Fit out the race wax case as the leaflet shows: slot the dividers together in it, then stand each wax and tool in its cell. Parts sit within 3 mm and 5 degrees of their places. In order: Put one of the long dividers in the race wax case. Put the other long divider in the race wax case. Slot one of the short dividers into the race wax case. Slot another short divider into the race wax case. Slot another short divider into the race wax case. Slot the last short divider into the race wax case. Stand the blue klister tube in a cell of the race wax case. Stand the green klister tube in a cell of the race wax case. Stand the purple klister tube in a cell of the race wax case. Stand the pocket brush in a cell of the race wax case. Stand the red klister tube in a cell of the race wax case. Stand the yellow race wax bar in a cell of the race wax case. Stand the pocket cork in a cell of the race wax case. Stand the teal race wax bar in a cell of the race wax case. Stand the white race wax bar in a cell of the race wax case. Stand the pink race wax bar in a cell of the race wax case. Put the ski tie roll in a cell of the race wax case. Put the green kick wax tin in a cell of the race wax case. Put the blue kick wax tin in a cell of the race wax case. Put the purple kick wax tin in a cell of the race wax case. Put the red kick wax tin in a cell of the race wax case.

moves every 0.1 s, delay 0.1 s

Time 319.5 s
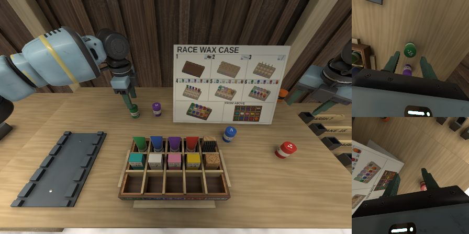C547 R607571328520595523576500434057e636527249 L453587349500600500500500600054e403536290 E500547

R541504538504487497500
R532507546503488497500
R521510554503492498500
R513513558502496499500
R507513555
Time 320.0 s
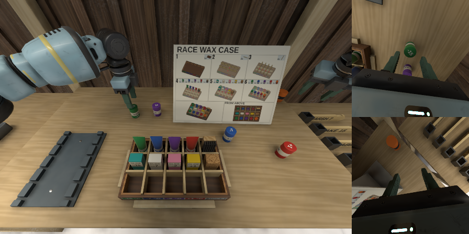C547 R626575351518593532587500450057e630528261 L453587349500600500500500600054e403536290 E500547

R504512550
R503511544
R503512537
R501513530
R499515519
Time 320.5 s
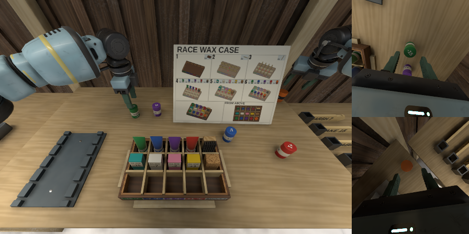C547 R630580373519593532587500451057e614532279 L453587349500600500500500600054e403535290 E500547

R497515509
R498509504
hold
hold
R499500500
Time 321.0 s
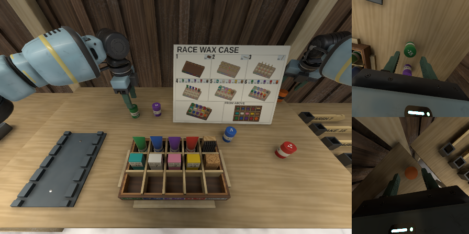C547 R629586378519593533587500451057e607535284 L453587349500600500500500600054e403535290 E500547

hold
hold
R500506500
R501512500
R501515500
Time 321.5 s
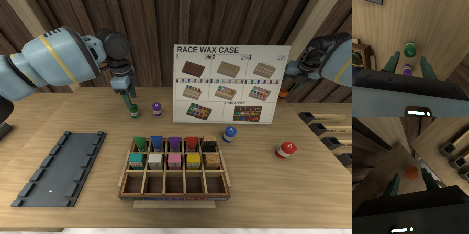C547 R629588378519593533587500451057e607536284 L454587349500600500500500600054e403536290 E500547

R501514500
R500511500
R500508500
hold
R500501500
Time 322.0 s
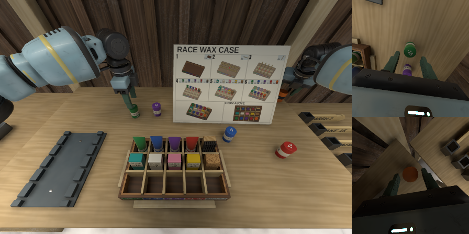C547 R630594378519593533587500451057e608539284 L453587349500600500500500600054e403536290 E500547

R500500500500500500480
hold
hold
hold
R499500500500500500497
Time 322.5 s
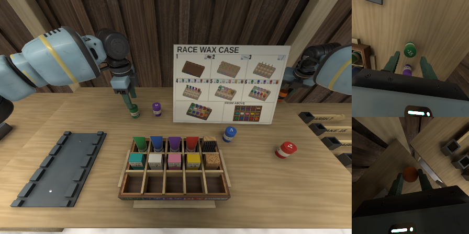C547 R630594378519593533587500451039e608539284 L453587349500600500500500600054e403536290 E500547

hold
hold
hold
R501494500
R500487499
R499479495
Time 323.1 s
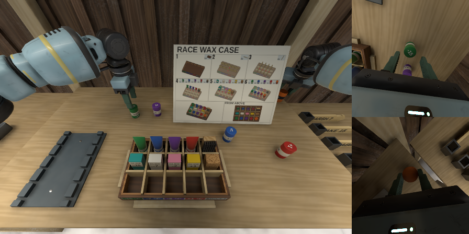C547 R630592378519593533587500451039e608538284 L453587349500600500500500600054e403535290 E500547

R498474488
R497474478e528479476 Le500499500
R495478469
R494480462
R493479454
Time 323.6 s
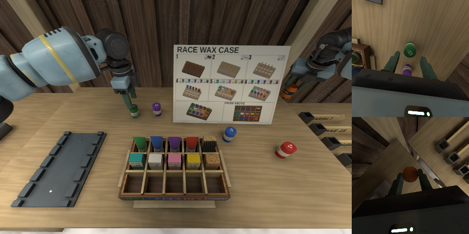C547 R628580367519593533587500451039e623529270 L454587349500600500500500600054e403535290 E500547

R491477448500501500500
R489476444500505500500
R485478444499510501500
R476482448499514501500
R466486453499516500500e507495483
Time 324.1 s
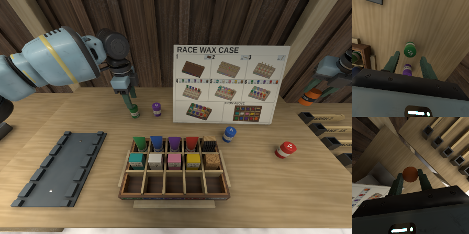C547 R622569342521592532583500444039e635527252 L453587349500600500500500600054e403535290 E500547

R457492458499517500500e500492496
R451496463499518500500e495489506
R448499467499518501500
R446500468500517501500
R445501468500517500500
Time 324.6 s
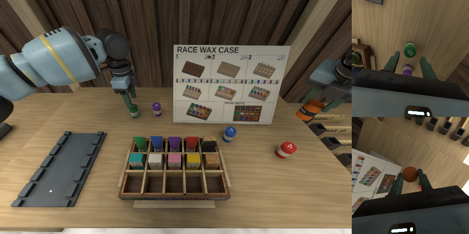C547 R597564317530593523559500419039e634522252 L453587349500600500500500600054e403535290 E500547

R444500468499517500500e477481529
R444500468499518501500e471478531
R444500468499518501500e467478532
R444500468499517501500e462478532
R444501468499517501500e457478531
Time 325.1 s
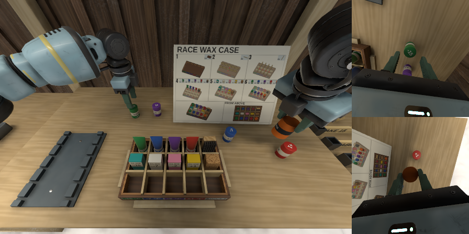C547 R568564300536593512530500405039e618511268 L454587349500600500500500600054e403535290 E500547

R444501468500517500500e453478529
R443500467500517501500e449481527
R443501467499517501500e446482523
R447504470499517501500e447485519
R456509475499514501500e455492515
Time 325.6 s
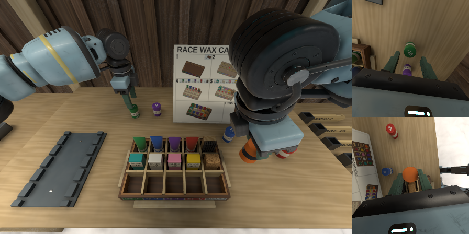C547 R541564284538593501502500400039e597502279 L453587349500600500500500600054e403535290 E500547

R468516481499511501500e466499512
R481525489500508501500
R490529495500504501500
R495526498
R498518500
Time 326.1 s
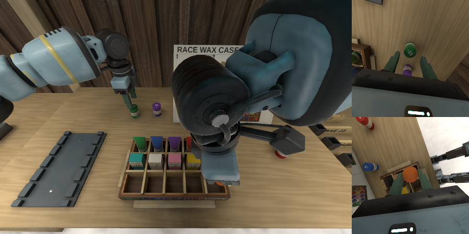C547 R527574275537593494484500401039e580503286 L454587349500600500500500600054e403535290 E500547

R500509500
hold
hold
hold
hold
R499508500499501500500 L498507499
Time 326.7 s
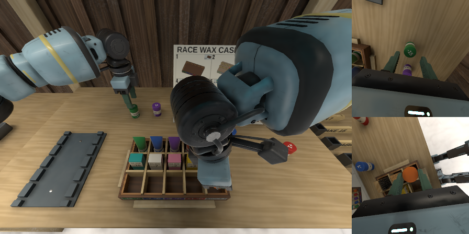C547 R526579275537593494484500401039e579505288 L453587349500600500500500600054e403535290 E500547

R498517501 L497514499
R499522501 L498518499
R500523501e494509505 L499517500
R500519500 L500513500
R499513499 L500508500500500500479
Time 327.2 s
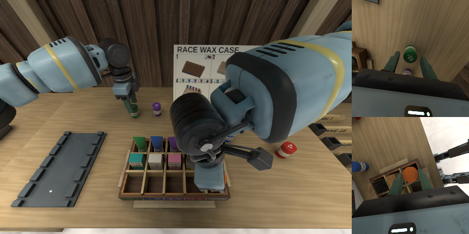C547 R526589275537593493483499401039e576510290 L453594349500600500501500600054e402539290 E500547

R500508500 L500504500
R500504500500500500511
R500502500
hold
L500500500500500500497
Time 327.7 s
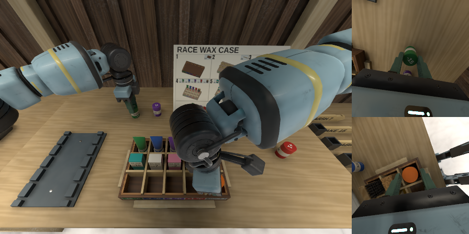C547 R526592275537593493483499401050e576512291 L453596349500600500501500600036e402540290 E500547

hold
hold
R500489500 L500494500
R501478502500499501500 L500487500
R506474512501498505500 L501473499
R513475525502497510504 L501461496
